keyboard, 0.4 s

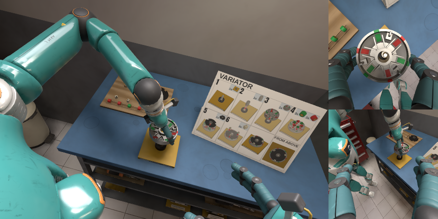R 155 357 110, -57 50 65, 77 5 63, 126, tips 0 -75 146, 12 74 147, -12 74 147. L 73 557 392, 30 94 17, 51 -1 -86, 101, tips 0 60 146, 12 -58 147, -12 -58 147. Base. Camera 687, 10 75 66, 99 -14 0

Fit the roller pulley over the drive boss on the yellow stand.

L> d2 f6 s6 x15
